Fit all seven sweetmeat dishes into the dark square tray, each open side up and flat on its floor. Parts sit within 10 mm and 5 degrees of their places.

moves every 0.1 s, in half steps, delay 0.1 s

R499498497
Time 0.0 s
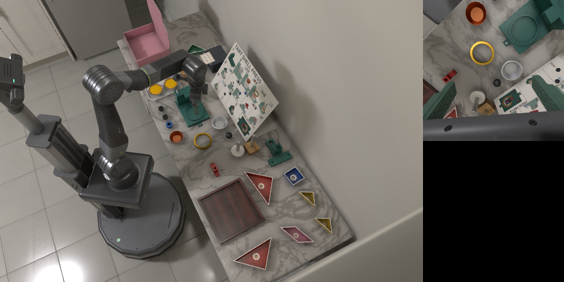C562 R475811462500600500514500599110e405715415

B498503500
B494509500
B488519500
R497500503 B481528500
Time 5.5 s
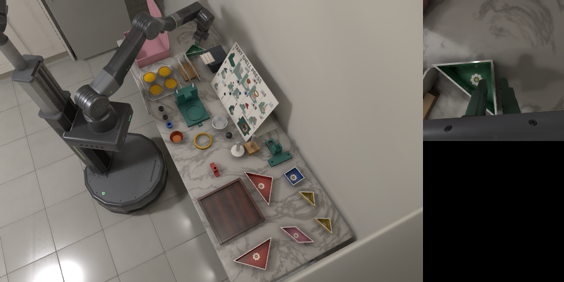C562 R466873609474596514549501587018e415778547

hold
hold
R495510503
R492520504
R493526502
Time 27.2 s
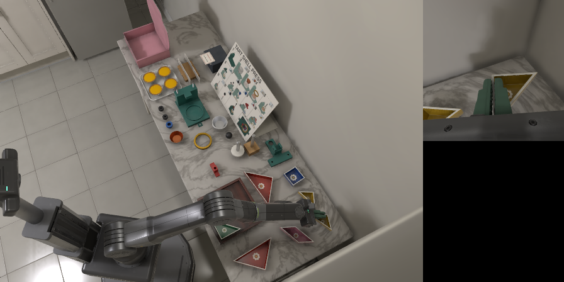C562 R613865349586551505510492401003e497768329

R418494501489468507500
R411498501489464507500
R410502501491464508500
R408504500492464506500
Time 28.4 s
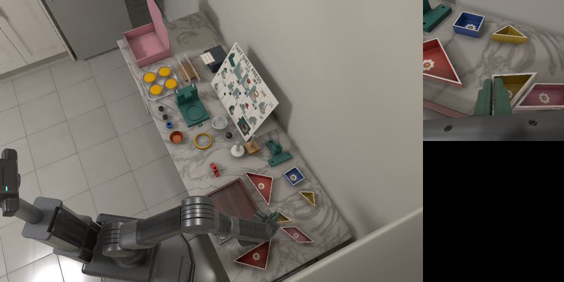C562 R557864350555561557579484441003e480743316

R401498500506464506500
R405498501509466505500
R414500500511470506500
R433508500508476507500
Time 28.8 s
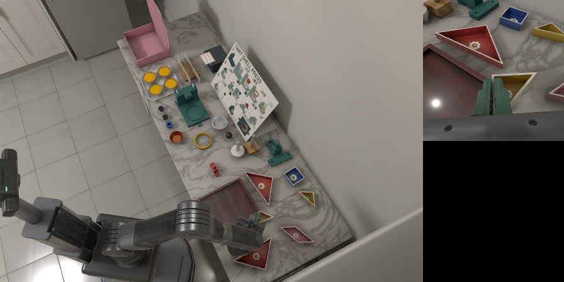C562 R539864350539560570591489459003e479741312

R452514499507484504500
R475512500504492501500
R492504499502496501500
hold
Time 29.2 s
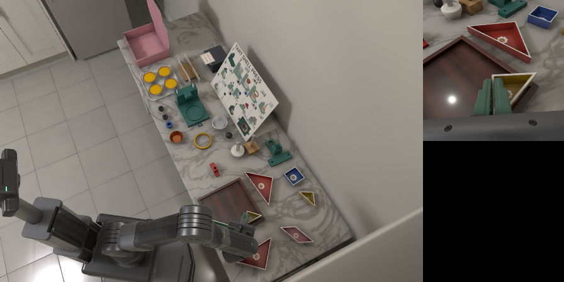C562 R528866350527557577595494471003e480743310

hold
R499502502
R499506502501502498500
R498510499
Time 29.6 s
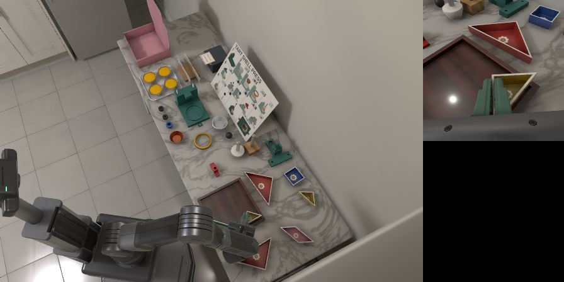C562 R528867350526557578596495471003e481744310

R498512499
R498518499
R498524499
R498524499
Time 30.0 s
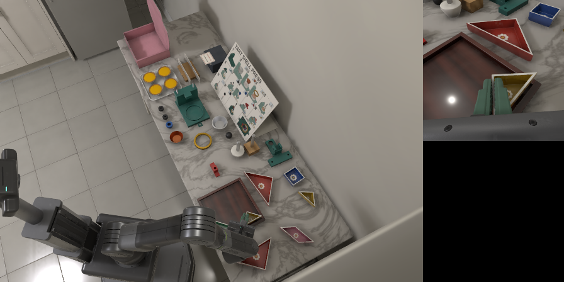C562 R528869350527557578595494471003e483746309

R498522499
R499516497
R499510496
hold
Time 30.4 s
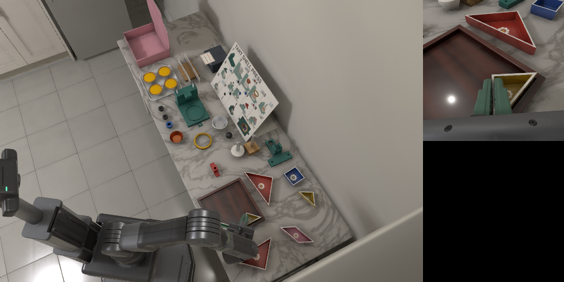C562 R528875350527557578595494471003e487750309

R499500497
hold
hold
R498498499500500500514
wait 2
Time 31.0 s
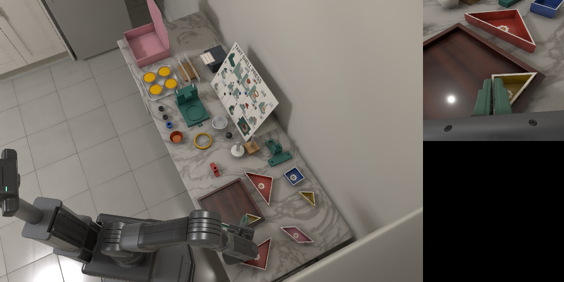C562 R528875350527557578595494471003e487750308

hold
R499496502
R504478508
R512462516500498500500
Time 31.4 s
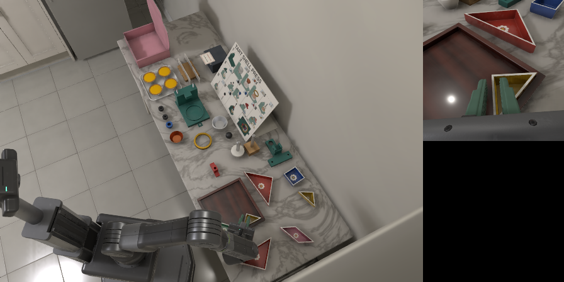C562 R528874350527557578595494471017e486749309

R532468539499494502500
R553486565499490504500
R564498577498492506500
R564500577499494504500
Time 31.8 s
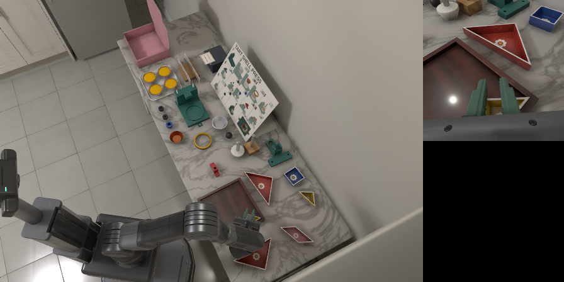C562 R535869358523558578597496475017e485748315

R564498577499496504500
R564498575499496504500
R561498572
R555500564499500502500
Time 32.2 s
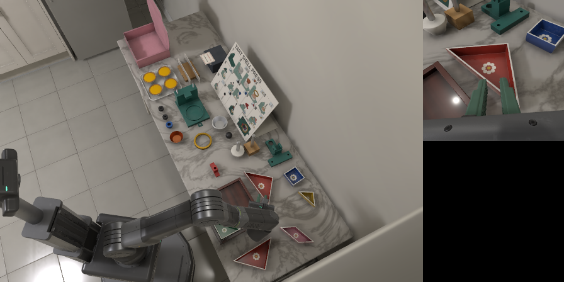C562 R549870375518559579598499479017e489754326

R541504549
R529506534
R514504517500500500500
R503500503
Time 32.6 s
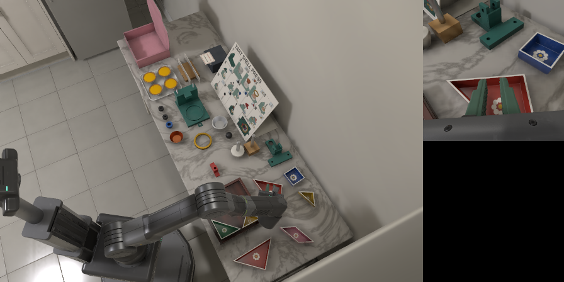C562 R559871386517560578598500479017e492760333

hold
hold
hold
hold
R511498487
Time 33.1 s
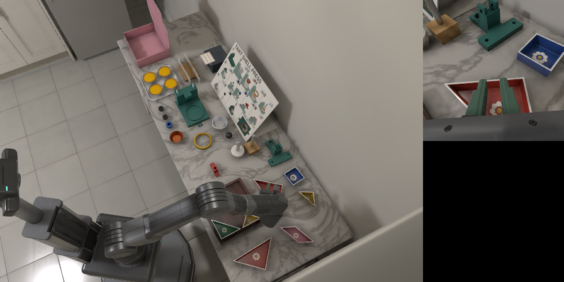C562 R560871387516560578598500479017e492761334

R524498476
R539498464
R542498461
R536498465
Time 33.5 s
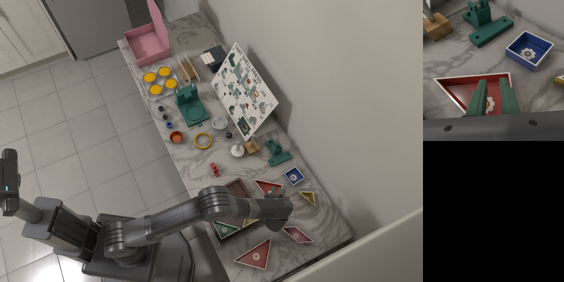C562 R567871380516560578598500479017e495764330

R525498474
R512498487
hold
R498498499
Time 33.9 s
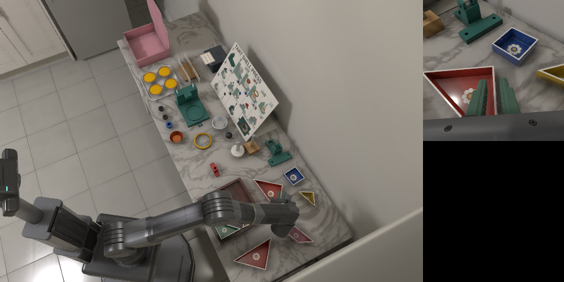C562 R571871377516560578598500479017e497766328

hold
R498500499
R499510508
R501522517
R501528515
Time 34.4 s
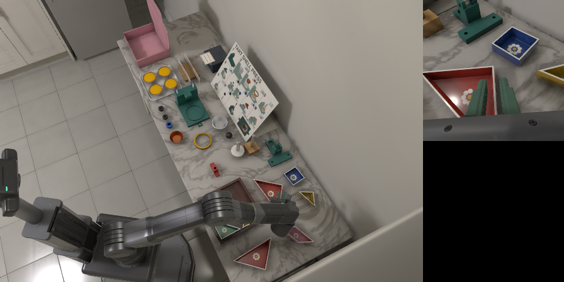C562 R571874379516560578598500479017e498768329

R500524506
R498516499
R498508499
R498502499
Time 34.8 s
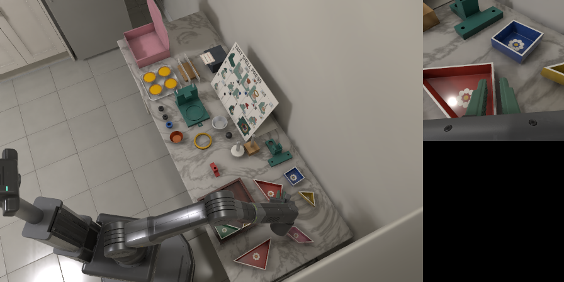C562 R571878380516560578598500479017e499771330

R498500499
R498498499500500500482
hold
hold
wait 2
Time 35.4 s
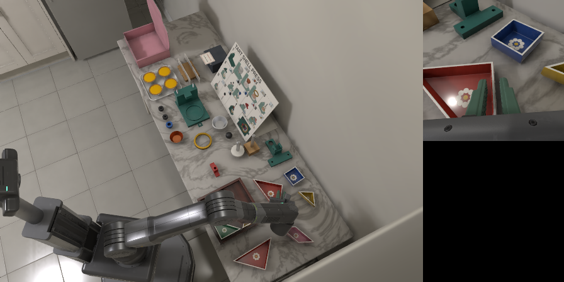C562 R571878380516560578598500479017e499772330

hold
R498494499
R496470499
R494446498500504500500
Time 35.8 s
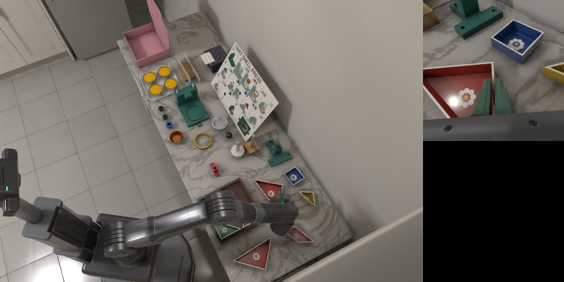C562 R571878380516560578598501479004e499772330

R483438495500516506500
R469446492500528515500
R461460492501534517500
R459474491501536515500
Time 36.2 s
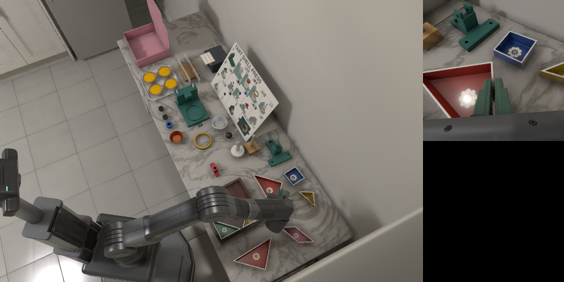C562 R567866379524562575594506465004e493760330

R459484489500536513500
R459488489500536513500
R457494490500536515500
R455498490498536512500
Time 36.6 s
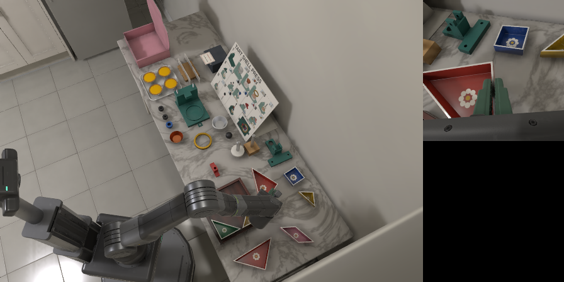C562 R559864377537564567580515441004e484749331

R454498487496536511500
R452498487496536511500
R452498487497536510500
R450500486496536507500
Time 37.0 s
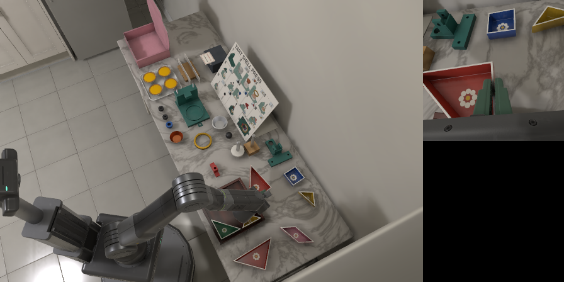C562 R549864375548569553559519422004e476741334

R448500486496538507500
R445498487496538507500
R444500484494536506500
R440500483492536506500
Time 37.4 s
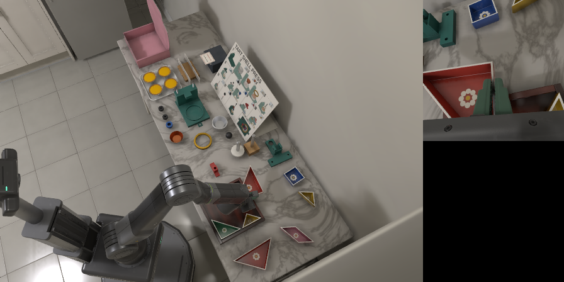C562 R537864371558574533531517407004e466734339

R438500484493538502500
R436500484496538501500
R436498484495538496500
R434498483494536492500
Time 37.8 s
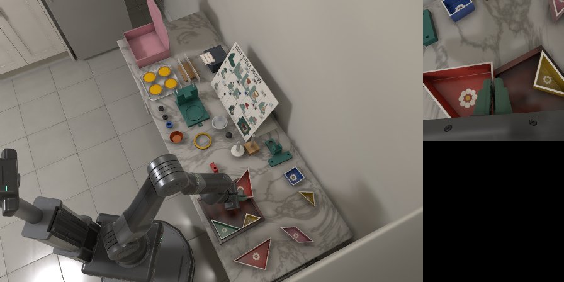C562 R526864369564576515507513401004e459731344

R430498482493536489500
R430496482494534486500
R432496483493530483500
R436498484493524481500
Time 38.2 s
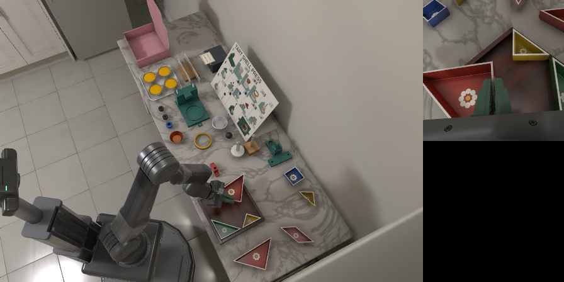C562 R510864365572568491480508402004e450731356

R449504488493518481500
R464510493496510486500
R481510494498504493500
hold
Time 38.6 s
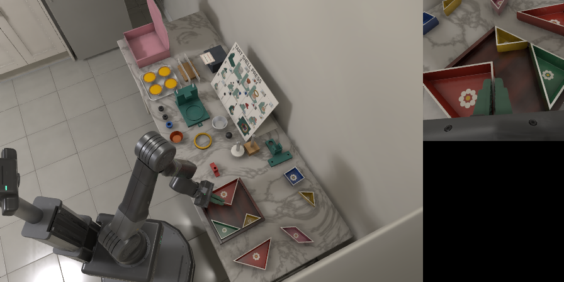C562 R502865363578560482472507404004e448735365

hold
hold
R500506500505502497500
R500512500508504496500
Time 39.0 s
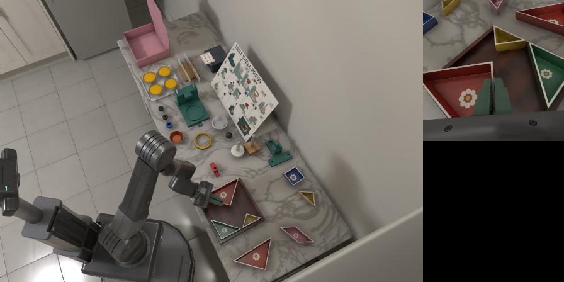C562 R502866363578560482472508404004e448736367

R498514499
R499512497
R499518497
R499524497
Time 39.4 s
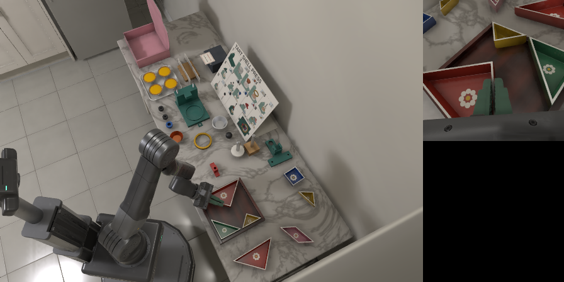C562 R502869363578560482470510405004e450739370

R498524499
R498520499
R497514501
R495510503
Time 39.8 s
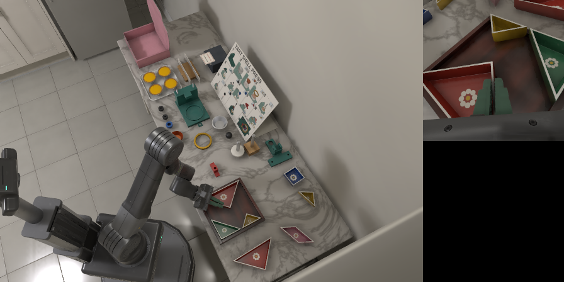C562 R502874363578560482470510405004e452744374

hold
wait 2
R499500497500500500514
hold
hold
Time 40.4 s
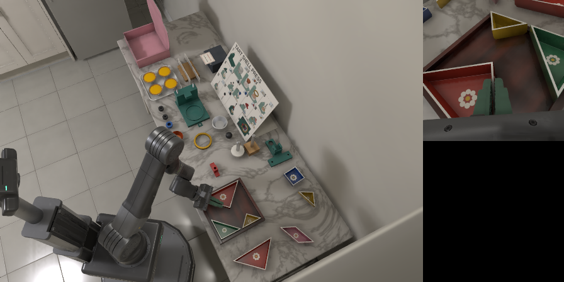C562 R501875363578559482470510405004e453746376

hold
R500494500
R500472500
R504446499501498503500
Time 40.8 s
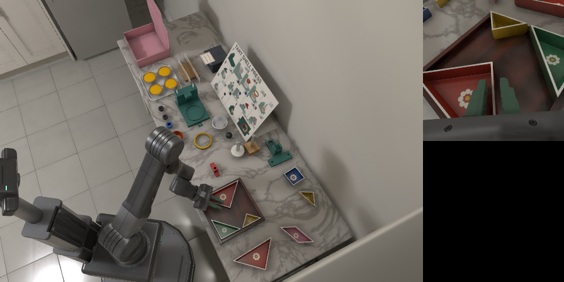C562 R501875363578559482470510405018e453746376

R513424498503496505500
R528414498502492507500
R546414502506484508500
R561420505508476507500
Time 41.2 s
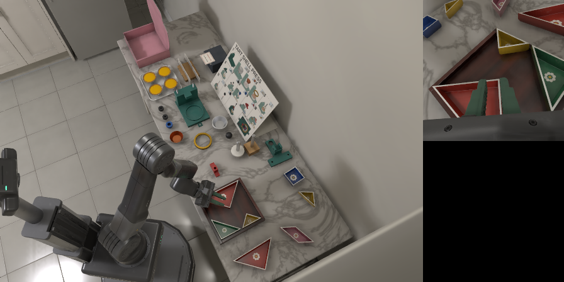C562 R504861363577562485473510404018e446731360

R573432507507470504500
R576444505503466503500
R574456505500464500500
R570466505499462497500
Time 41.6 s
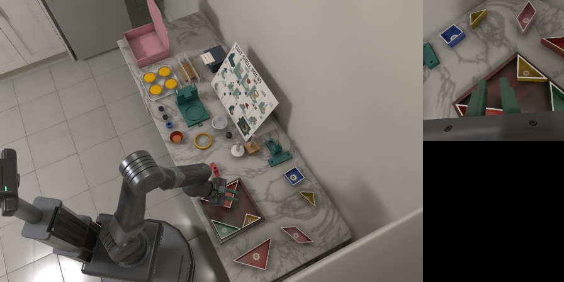C562 R519846365575566504493514401018e442722341

R565476506497462497500
R561480505497464497500
R549486503497472497500
R535492503497478497500e523508482
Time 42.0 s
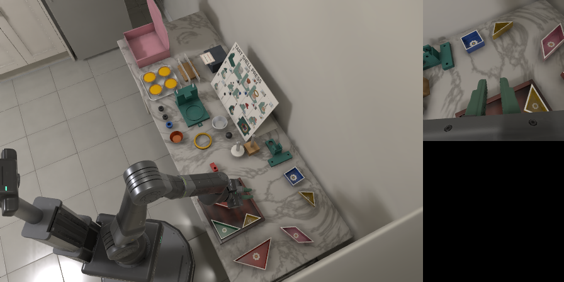C562 R534841366573565523520512403018e446722334

R530492505497480495500e523508482
R533490502498480493500
R541492503496474492500
R549494505497468491500
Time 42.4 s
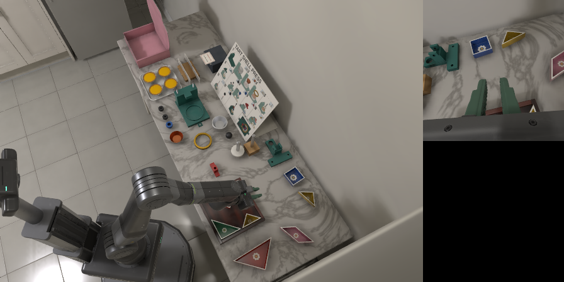C562 R543839367570562534538508408018e452724330

R547496504497468489500
R542496501497472489500
R531496501497478491500
R520496502498486493500
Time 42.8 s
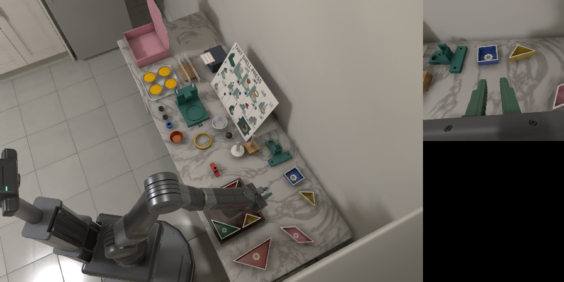C562 R552839368566559547556503417018e459727328

R508496501499492496500
hold
hold
hold
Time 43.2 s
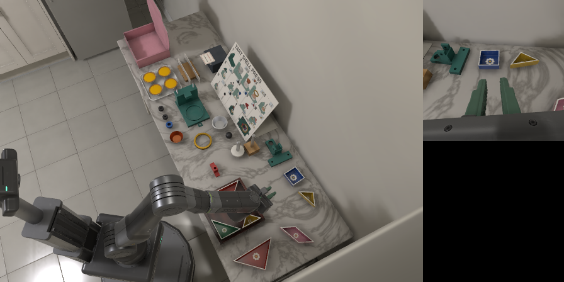C562 R555839368564557551562500422018e461729327

B499505500
B495516500
B491531500
B487544500
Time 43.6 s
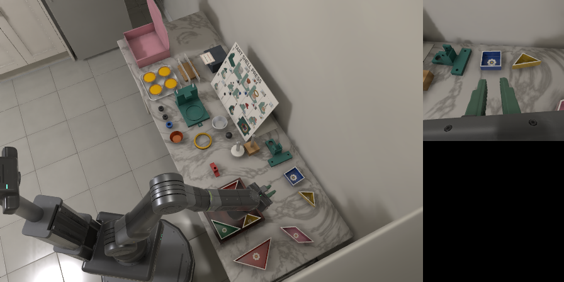C562 R554839372564557551562500421018e461729330

B485553500
B483557500
B483557500
B485553500
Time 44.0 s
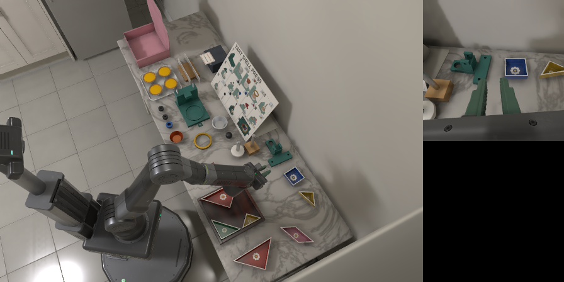C562 R550839399564557551562500421018e456729358

B487545500
B490534500
B494520500
hold
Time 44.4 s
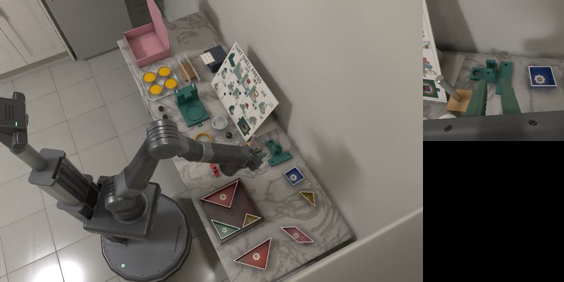C562 R548839415564557551562500421018e455729372

hold
hold
hold
hold
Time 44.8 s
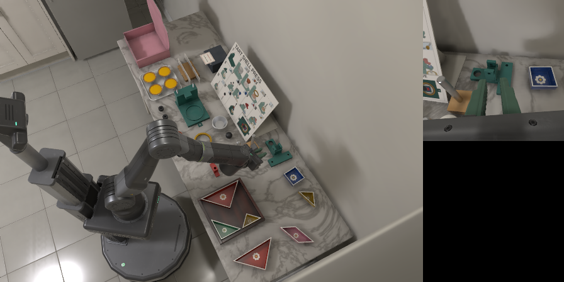C562 R548839414564557551562500421018e454729373

hold
hold
R523500493501502498500
R552502489501504498500
R576514484500506500500
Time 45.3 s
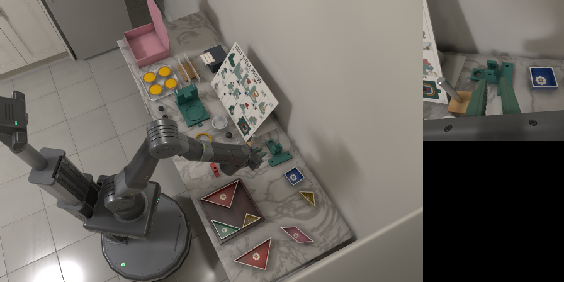C562 R549839414565557550561500421018e455730374

R588524482500506500500
R588538480500508500500
R582552480500508500500
R573566483499506502500
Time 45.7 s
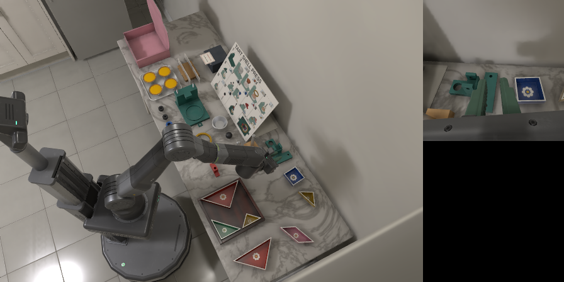C562 R568844411567557548558500418018e467738375

R561576486499504502500
R545580489500504500500
R530578493501504498500
R514564496
